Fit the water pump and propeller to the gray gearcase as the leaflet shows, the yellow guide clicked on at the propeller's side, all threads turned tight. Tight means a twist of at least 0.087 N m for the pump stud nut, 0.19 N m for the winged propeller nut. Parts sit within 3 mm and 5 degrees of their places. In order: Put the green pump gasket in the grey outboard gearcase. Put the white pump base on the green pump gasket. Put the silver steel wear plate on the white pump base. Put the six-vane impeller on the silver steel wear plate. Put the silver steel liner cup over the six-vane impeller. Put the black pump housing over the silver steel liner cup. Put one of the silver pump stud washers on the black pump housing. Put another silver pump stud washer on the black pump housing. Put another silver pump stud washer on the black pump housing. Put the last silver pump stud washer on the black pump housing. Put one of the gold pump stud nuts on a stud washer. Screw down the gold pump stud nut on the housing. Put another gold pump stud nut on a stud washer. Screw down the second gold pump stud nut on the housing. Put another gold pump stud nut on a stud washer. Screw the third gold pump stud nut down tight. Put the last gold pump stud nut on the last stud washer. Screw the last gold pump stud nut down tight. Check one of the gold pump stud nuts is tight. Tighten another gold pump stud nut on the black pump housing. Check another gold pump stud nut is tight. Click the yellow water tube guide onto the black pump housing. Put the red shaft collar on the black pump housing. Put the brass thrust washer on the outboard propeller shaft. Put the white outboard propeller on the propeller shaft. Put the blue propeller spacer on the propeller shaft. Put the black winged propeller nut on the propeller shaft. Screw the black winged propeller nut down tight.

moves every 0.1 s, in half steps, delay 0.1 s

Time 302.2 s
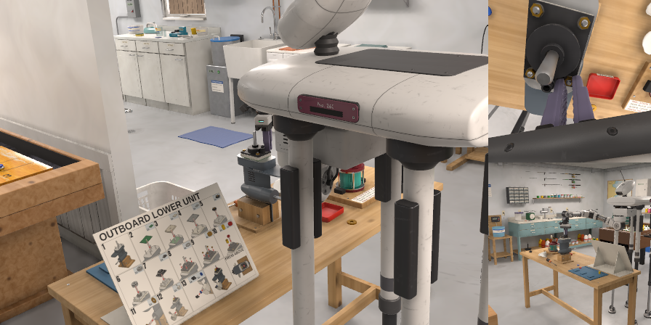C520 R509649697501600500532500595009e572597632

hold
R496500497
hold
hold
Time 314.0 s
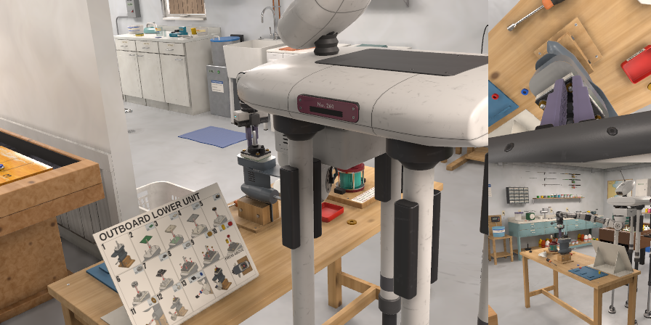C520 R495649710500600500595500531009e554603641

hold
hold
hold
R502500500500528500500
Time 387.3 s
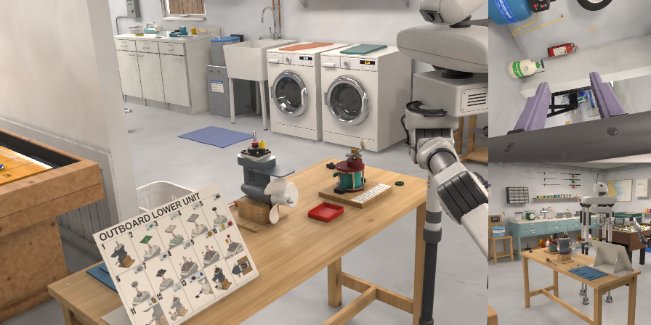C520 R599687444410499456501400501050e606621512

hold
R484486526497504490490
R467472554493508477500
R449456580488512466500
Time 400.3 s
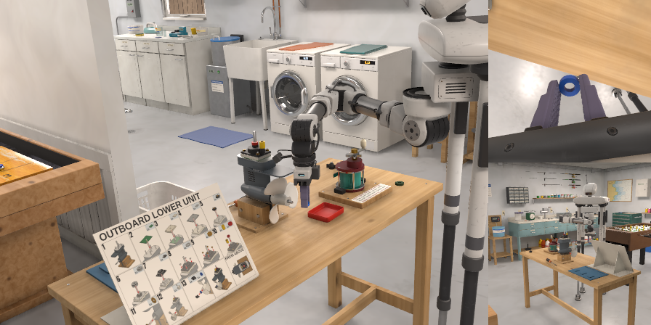C520 R535674631500600500524500597025e573611714

R489500434500490500500 B495493474
R489500434500490500500 B495493474
R489500434498490500500e448506453 B495493474
R489500432498490500500e448508451 B494493474
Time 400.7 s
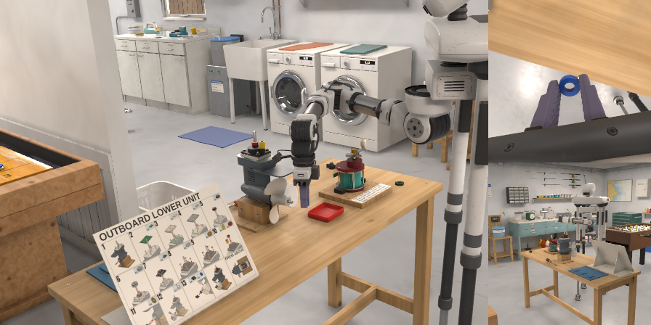C520 R535674632500600500524500597025e569611715

R489498430500490500500e447504447 B494493474
R491498430500490502500 B494493473
R491500430500490502500 B495493473
R489502432500488500500 B495493473
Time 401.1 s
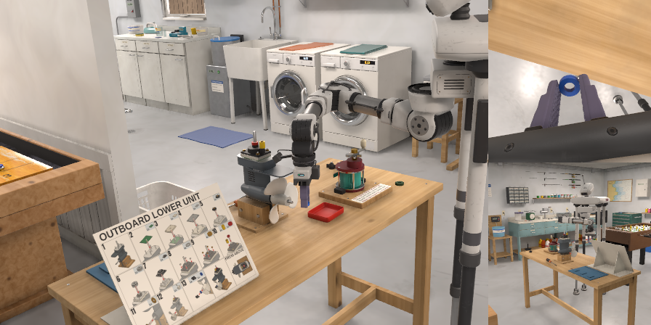C520 R535674631500600500525500597025e567612716

R489500432500488500500 B495493473
R489500430500490500500 B494493473
R489500430498490500500 B494492473
R489500430498490500500 B494492473
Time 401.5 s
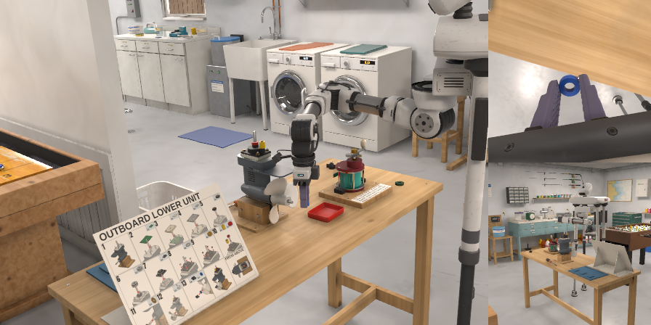C520 R535674631500600500525500597025e566611717

R489500432500490500500 B495493473
R489500432500490500500 B495493474
R489500430500488500500 B495493474
R489500430500488502500 B494493474
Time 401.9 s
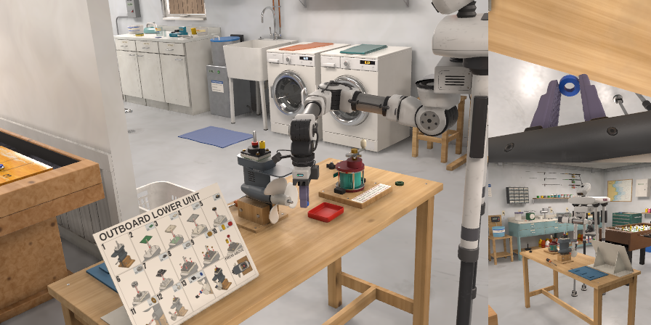C520 R534674631500600500525500597025e567611717

R489500432500490502500 B494493473
R489500434500490500500e467508441 B494493474
R489500434500490500500 B495493474
R489500434500490500500 B495493474
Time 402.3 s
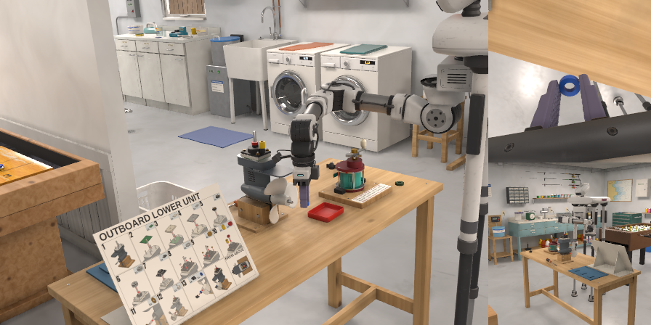C520 R535674631500600500525500597025e568612716

R491500434500490500500 B495493474
R491500434498490500500 B495494475
R490500436498490502500 B495494475
R488500436500490502500 B495494476
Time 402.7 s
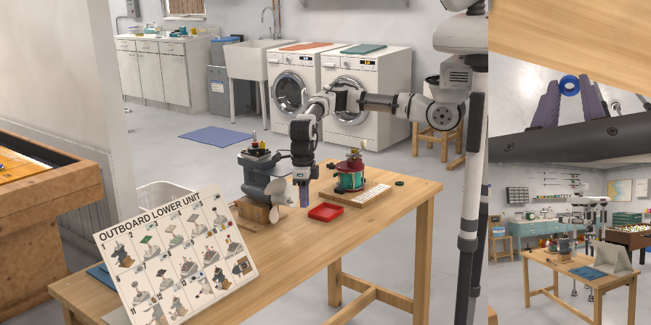C520 R534674631500600500525500597025e571612715

R490500438500490500500 B495493476
R490500438500490500500 B495493476
R490502440500492500500 B495493476
R490500440500492500500 B495494477
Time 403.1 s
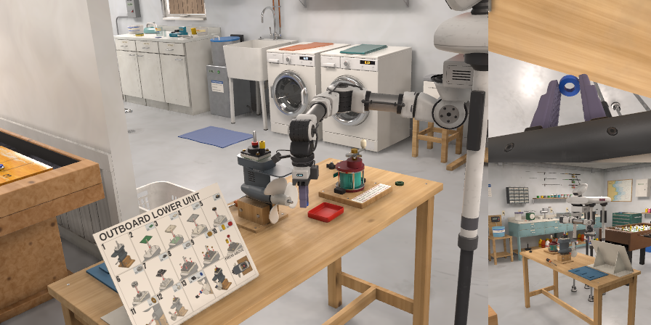C520 R534674632500600500525500597025e574613714

R491500442500490500500 B496494478
R491500444500490500500 B496494478
R491500446500492502500 B496494478
R491500446500492502500 B495495479
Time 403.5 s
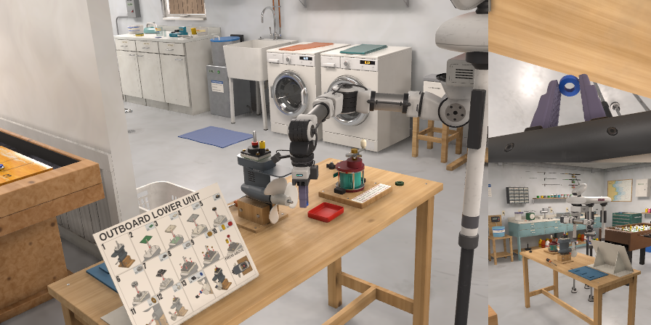C520 R534674632500600500525500597025e578613712

R491500446500492500500 B495495480
R491502448500492500500 B496495480
R492500451500492500500 B496495480
R492500453500492500500 B496495481
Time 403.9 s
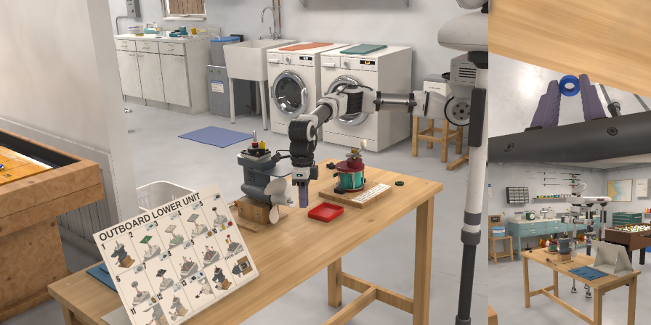C520 R534674632500600500525500597025e581614710

R492500453500494500500 B496495482
R492500453500494502500 B497495483
R492500457500494502500 B497495483
R491500459500494500500 B497496484
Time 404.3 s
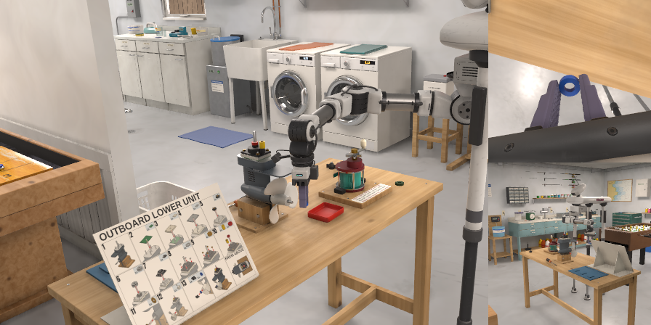C520 R534674632500600500525500597025e585614707

R493500461500494500500 B497496485
R493500461500494500500 B497496485
R495500463500494500500 B497496486
R494500467498494500500 B497496486
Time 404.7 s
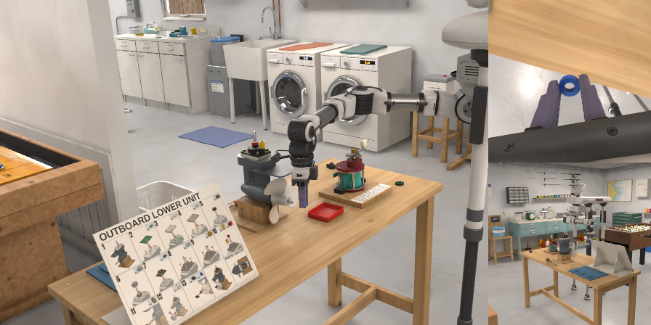C520 R534674632500600500526500597025e588614705

R494500467500494500500 B497497487
R494500469500496500500 B498497488
R496500471500496502500 B498497489
R495500475500496502500 B498497490
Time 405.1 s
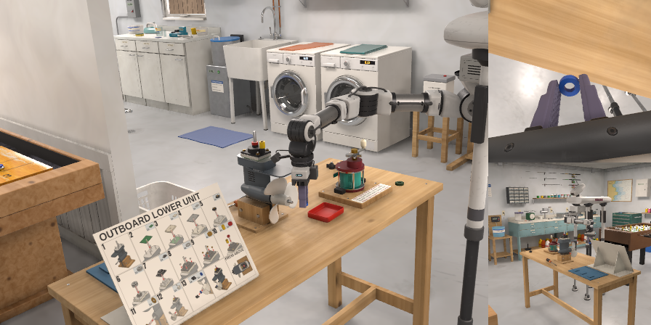C520 R534674632500600500525500597025e592615702

R495500475500496500500 B498497491
R495500477500496500500 B498498491
R497502479 B498498492
R496500483500498500500 B499498493
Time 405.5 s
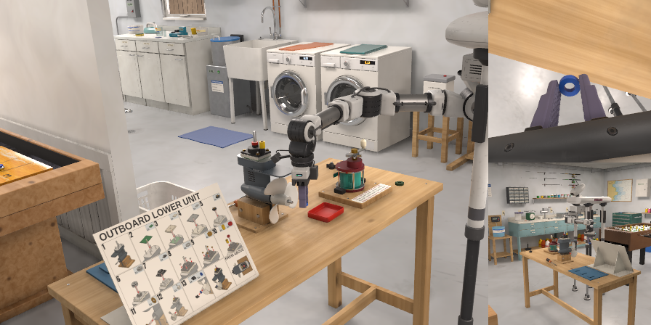C520 R534674632500600500525500597025e594615700

R496500483500498500500 B499498494
R498500488500498500500 B499499494
R497500490500498500500 B499499495
R497500490500498500500 B499499496
